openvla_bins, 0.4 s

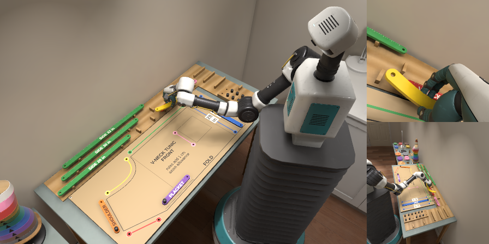R -70 -100 1652, -3 65 76, -63 -60 49, 19, tips 15 29 124, 24 63 125, 6 63 125, -10 42 56, -22 42 51. Base. Camera 1248, 0 -66 -75

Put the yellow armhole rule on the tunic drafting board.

129 128 127 129 129 130 11 128 128 128 128 128 128 128 128 128 128 128 128 128 128 128 141 164 133
